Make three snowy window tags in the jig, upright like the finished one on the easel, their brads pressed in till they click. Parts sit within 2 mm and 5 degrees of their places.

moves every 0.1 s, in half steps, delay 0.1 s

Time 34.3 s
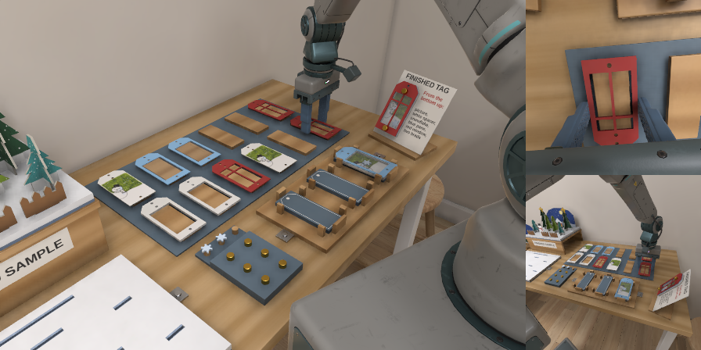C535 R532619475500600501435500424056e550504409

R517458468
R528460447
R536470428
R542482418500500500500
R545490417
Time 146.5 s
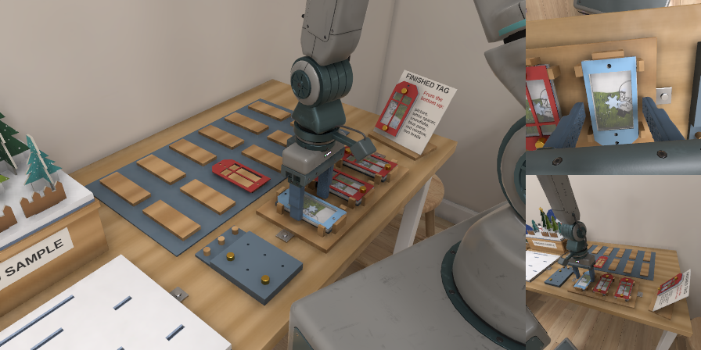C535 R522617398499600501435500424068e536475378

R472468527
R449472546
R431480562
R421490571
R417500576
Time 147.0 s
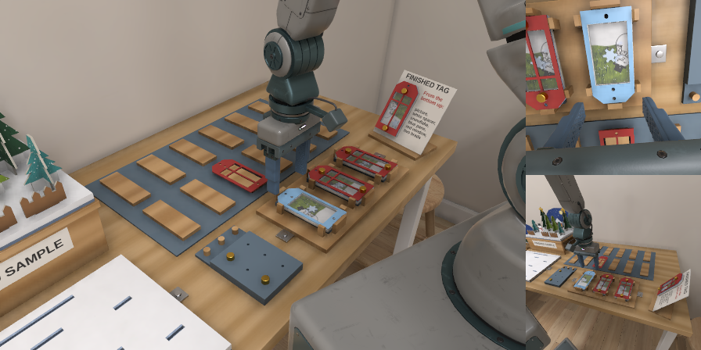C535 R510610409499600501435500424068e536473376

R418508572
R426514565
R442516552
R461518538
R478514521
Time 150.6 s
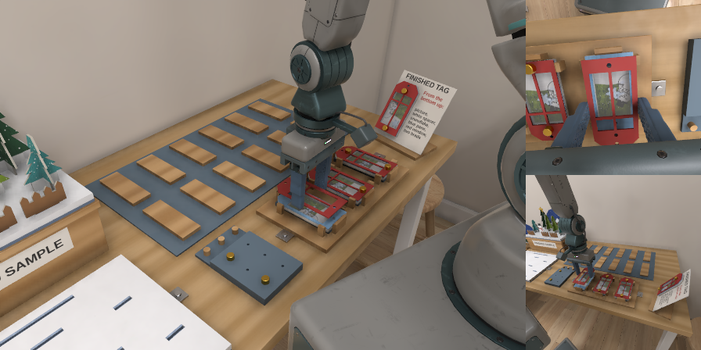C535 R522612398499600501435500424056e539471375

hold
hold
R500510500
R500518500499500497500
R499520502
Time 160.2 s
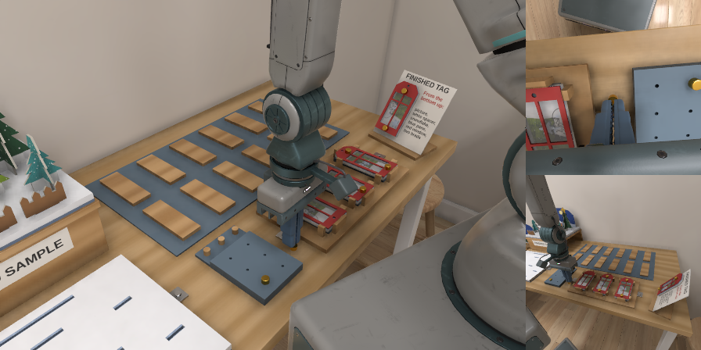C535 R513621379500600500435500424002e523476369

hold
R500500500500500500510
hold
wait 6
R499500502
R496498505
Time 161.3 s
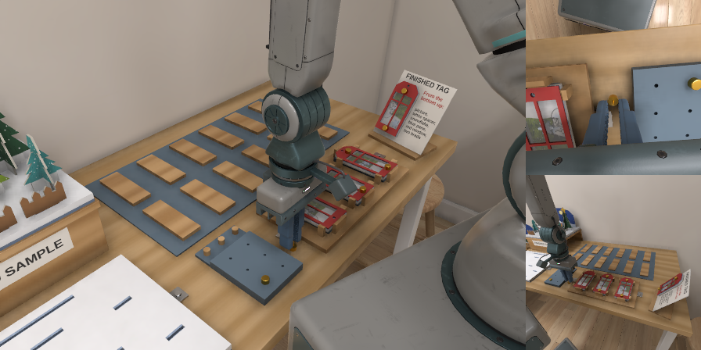C535 R513621379500600500435500424012e523476369

R493496506
R492496508
R493498506499498502500
hold
R499500502500500500500
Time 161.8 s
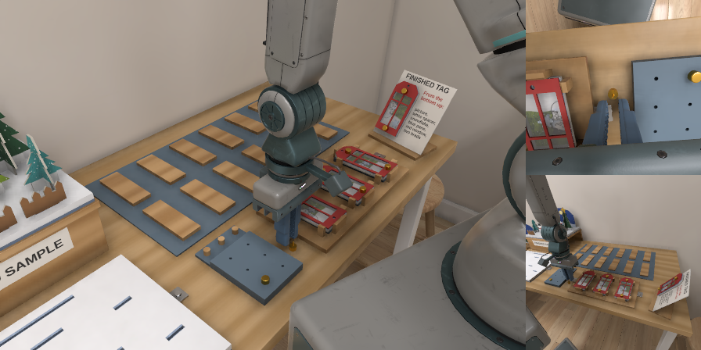C535 R511620381500600500435500424012e523476369

hold
hold
R503500499500500500488
hold
R500498500
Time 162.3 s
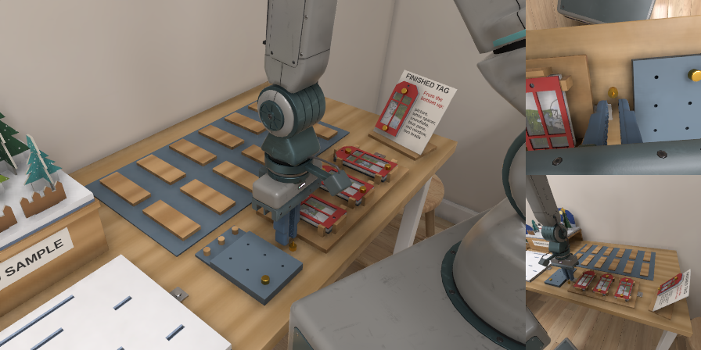C535 R511620381500600500435500424007e523476369

hold
hold
hold
R501500498
R504500495
R508500492
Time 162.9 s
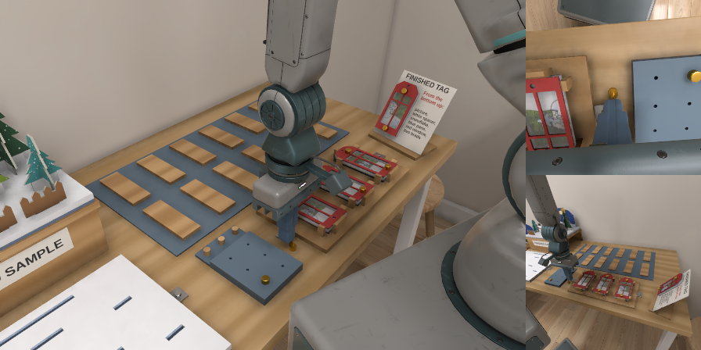C535 R511620381500600500435500424000e523475369

R510500491
R511500489
R513500490
R510500491
R509500493
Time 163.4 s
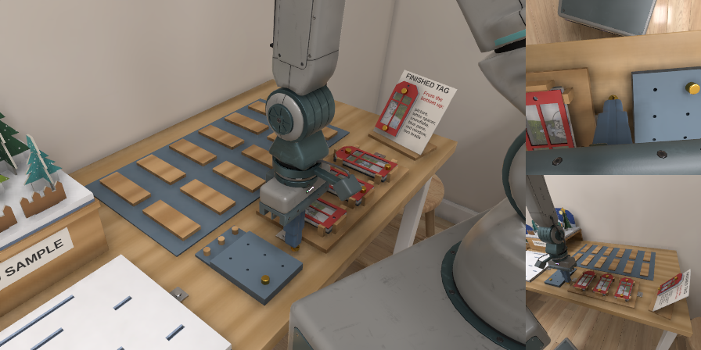C535 R514620378500600500435500424000e524475369

R509498493
R507492494
R503488497
R500484500
R499486502
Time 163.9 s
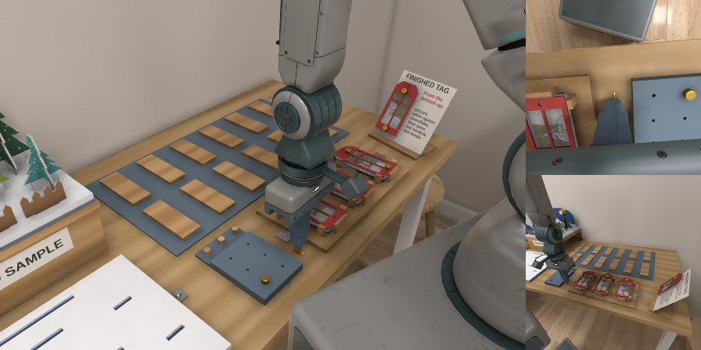C535 R515619377500600500435500424000e525474368

R500492500
hold
hold
R497502501500508500519
R497504503500514500500
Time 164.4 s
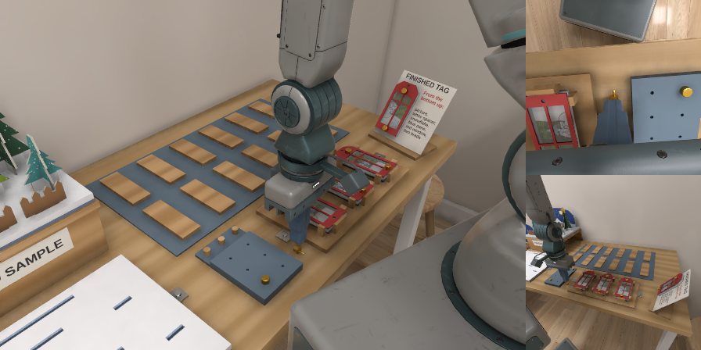C535 R515617377500600500435500424000e526472367

R497510503500512500500
R497518501500508500500
R500522500
R500522500
R500516500
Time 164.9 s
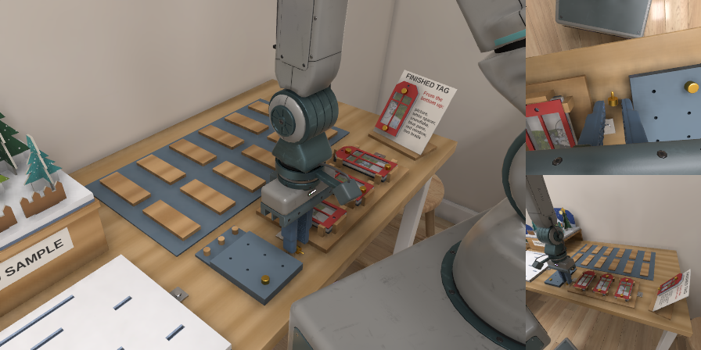C535 R515621377500600500429500429019e524475369

R500510500
R501506498
hold
R500500500
hold
R500500500500500500491
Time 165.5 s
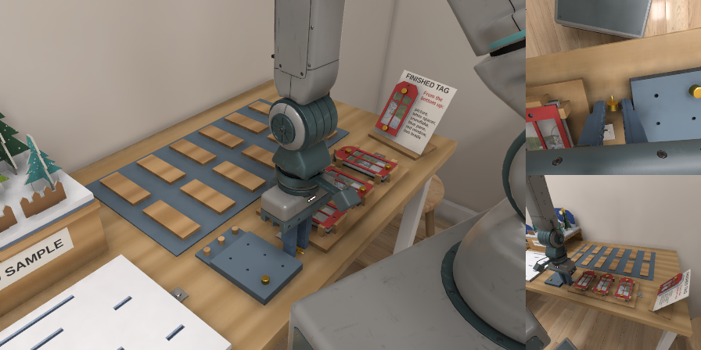C535 R515623377500600500429500429019e522477371

hold
hold
R502500501500500500497
hold
hold
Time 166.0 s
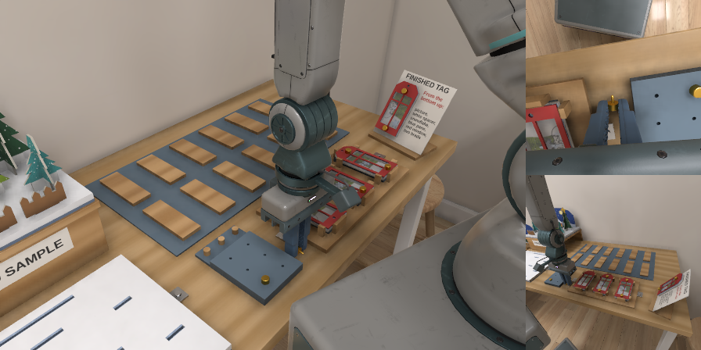C535 R515623377500600500429500429011e522477371

R500496500
R500484500
R500468500
R500450500
R498440504
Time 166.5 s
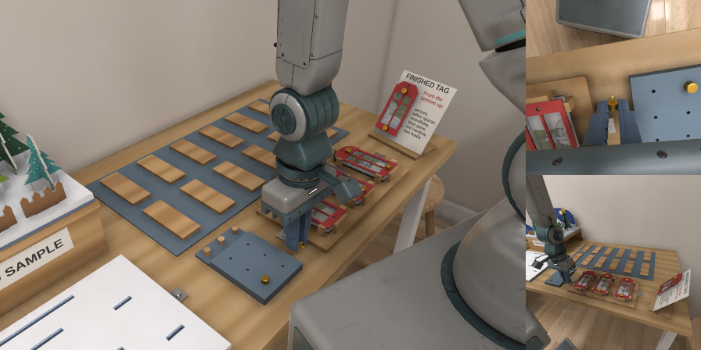C535 R515619377500600500429500429011e524474368

R493448521
R486462544500498500500
R479480571498494499500
R477494588498494499500
R474502595500494500500
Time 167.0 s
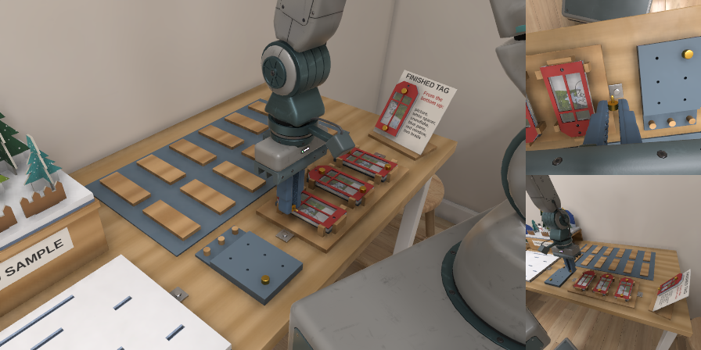C535 R512608388500600499431500428011e533467364

R474504595502494501500
R477508588500494500500
R480514574500496500500
R487522549
R493526523502498501500
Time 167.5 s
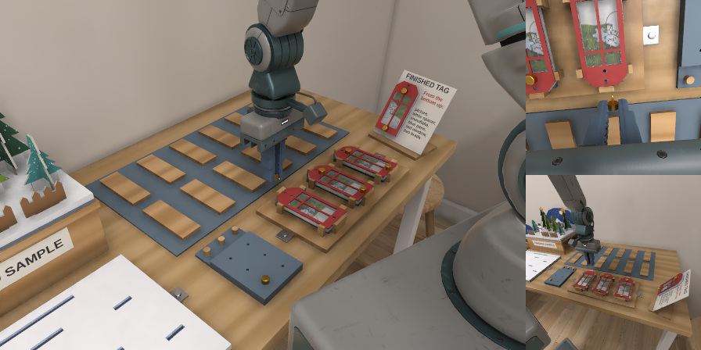C535 R506610411501600499434500425011e532475376

R497518507
hold
hold
hold
R502516501
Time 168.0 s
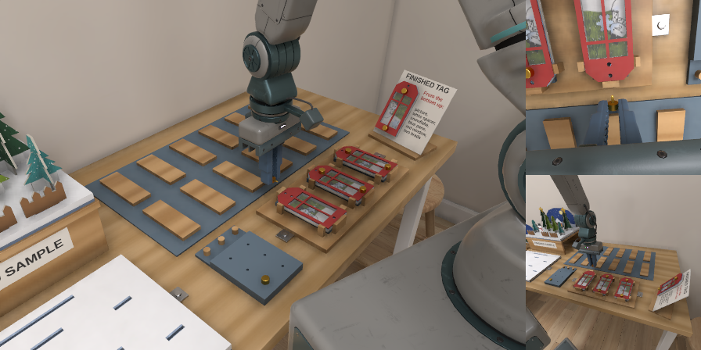C535 R505613412500600500435500424011e531478379

R503530499500498500500
R503528499
R503516499
R505506498
R506502496
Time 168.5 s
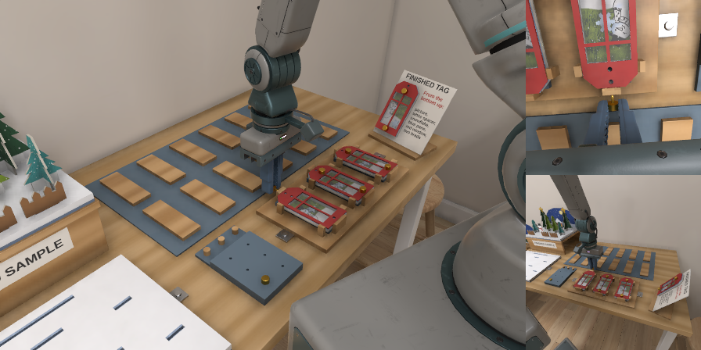C535 R506619412500600500436500424011e529481382

R503496497
R501494498
R501492498
R503492499
R503494497
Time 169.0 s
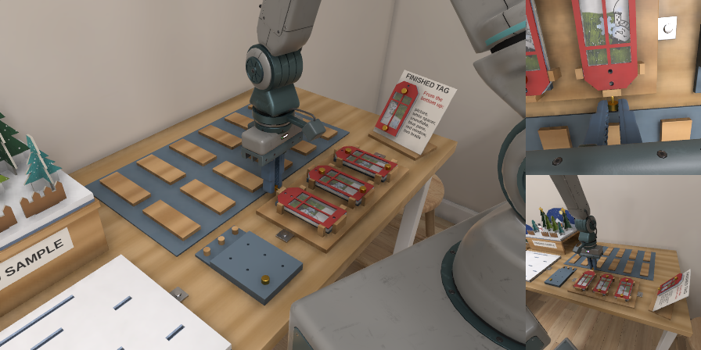C535 R506618412500600500436500424011e529480381

R503494497
R504492495
R507492494
R508494492
R509496493
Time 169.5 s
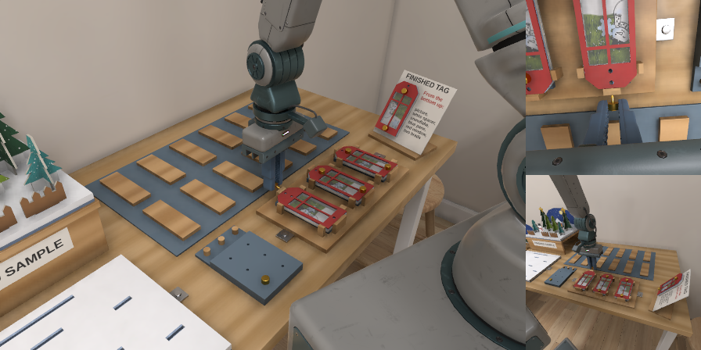C535 R506616412500600501436500424012e530479380

R510496491
R510498491
R510500491498500499507
R510502491
hold
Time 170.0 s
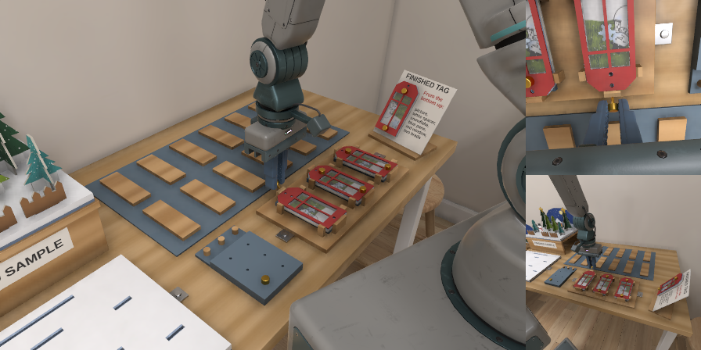C535 R508615411499600501436500424012e531478379

hold
R503500499
R500496500
R499490502
R497486501
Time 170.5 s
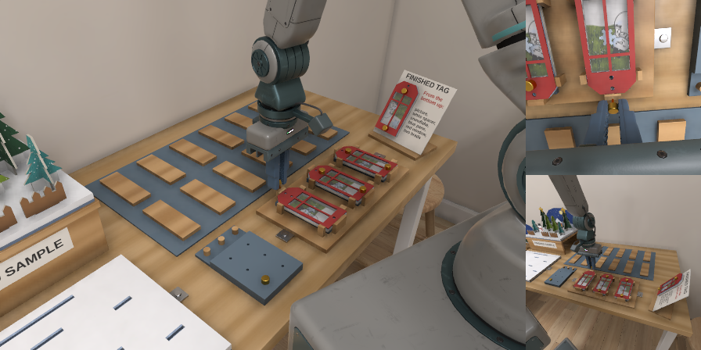C535 R508614410500600500436500424012e532477379

R499490502
R500496500
hold
hold
R497508501
R497518503500502500500
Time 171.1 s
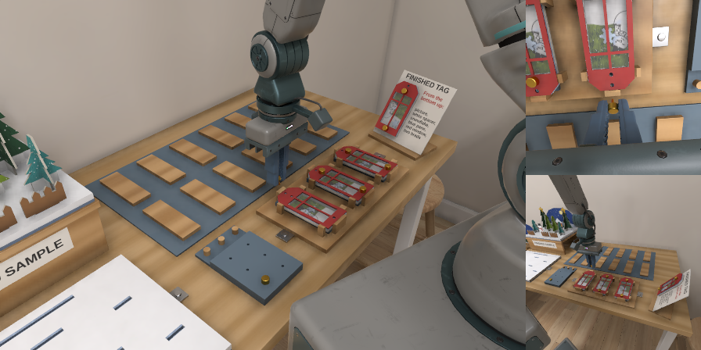C535 R508613410500600500436500424012e533476378

R498518504
R500512500
R504504495
R507500494
R509498495
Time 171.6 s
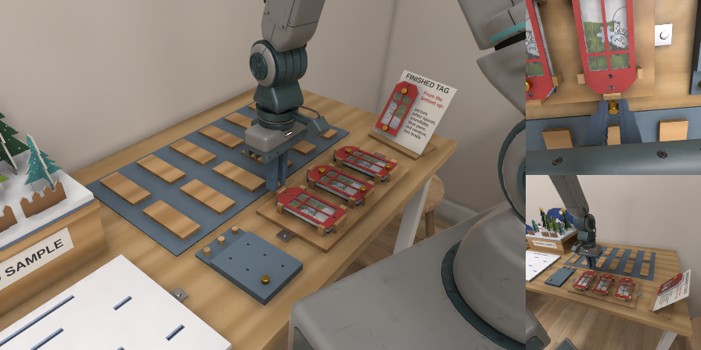C535 R508616410500600500435500424012e531478380

R509498493
hold
hold
R500496500
R499492502
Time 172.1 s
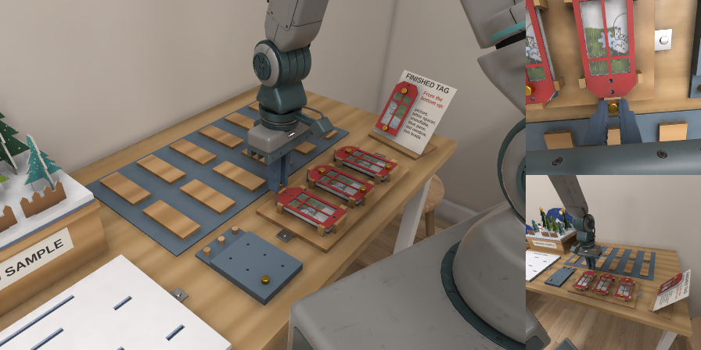C535 R509616410500600500435500424012e532478380

R499486502
R497486501
R497490501
hold
hold
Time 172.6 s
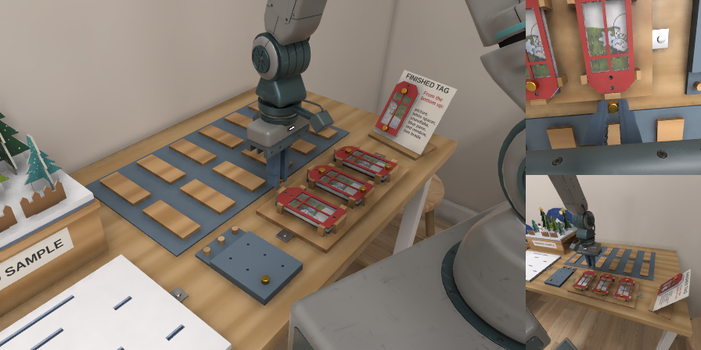C535 R508613410500600500435500424012e533476378

hold
R525498480
R543496464
R536494471502500501500
hold
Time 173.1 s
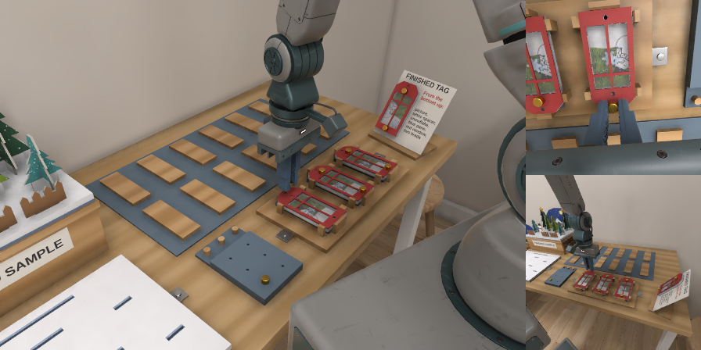C535 R514612405499600501435500424012e535473376

hold
hold
R500506500
R498510499
R498512499
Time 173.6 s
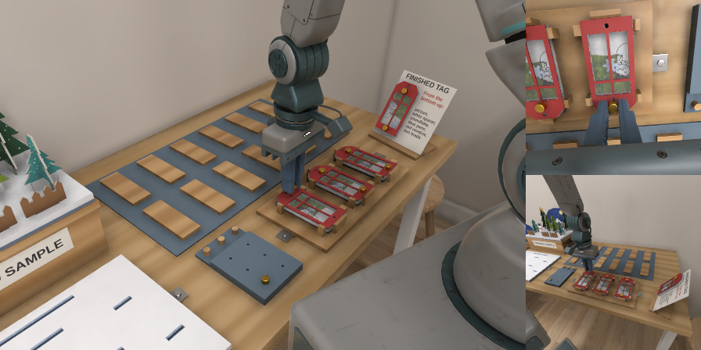C535 R514613405500600501435500424012e535474376

R500510500
R500510500
R500510500
R500510500
R500508500
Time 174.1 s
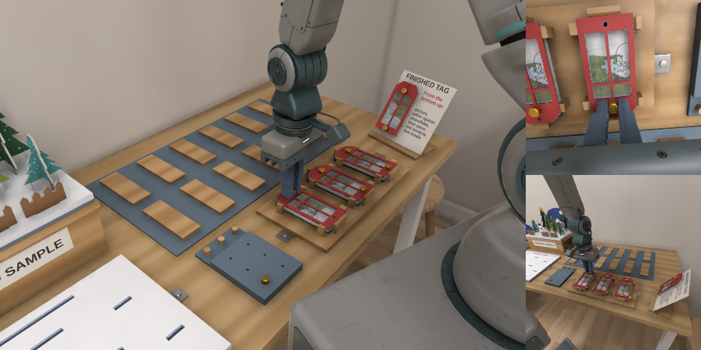C535 R514616405500600501435500424012e534476378

hold
R500502500
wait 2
R500500500500500500510
R500500500500500500509
hold
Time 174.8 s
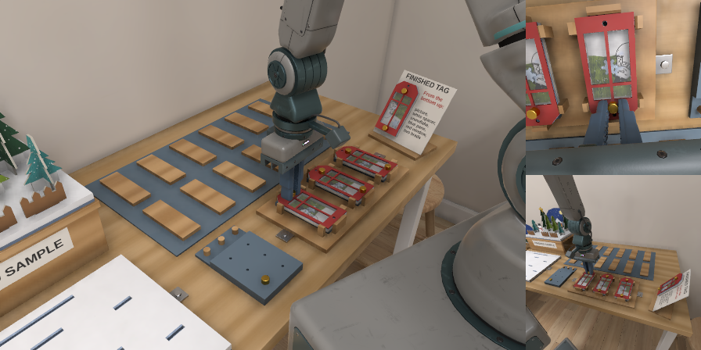C535 R514617405500600501435500424021e533476379

hold
R500498500
R503486499
R503478499498500499500
R501482498
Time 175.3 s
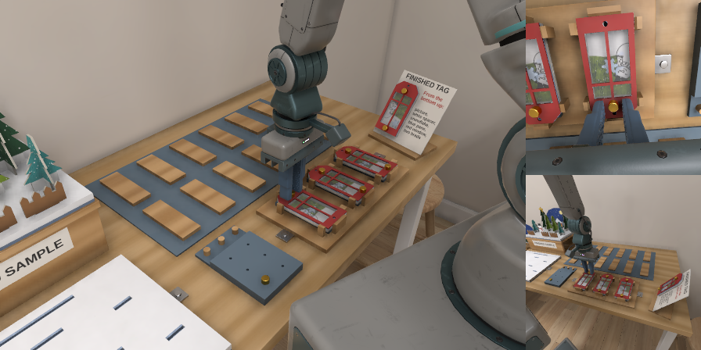C535 R514614405500600500435500424021e534475378

hold
R500500500
hold
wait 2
R500500500500500500486
hold
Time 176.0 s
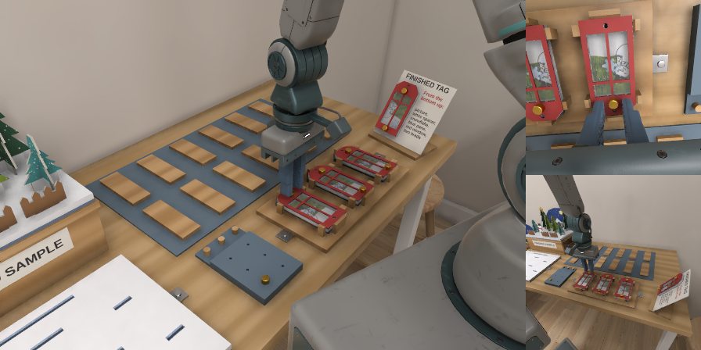C535 R514614405500600500435500424021e535474377

hold
hold
R500502500
R502508501
R502510501
R499508502
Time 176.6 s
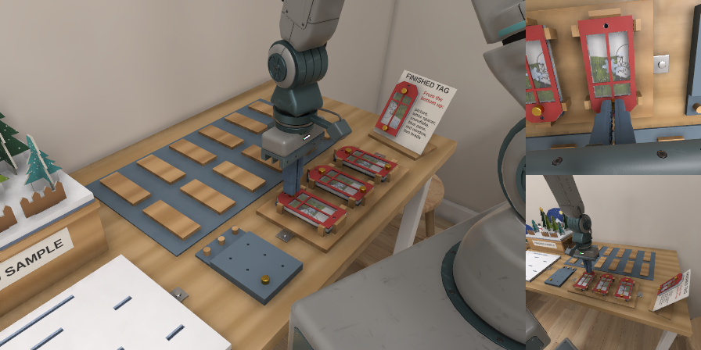C535 R515615405500600500435500424003e534475378

R499510502
R499518502
R499524502
R500526500
R499526502
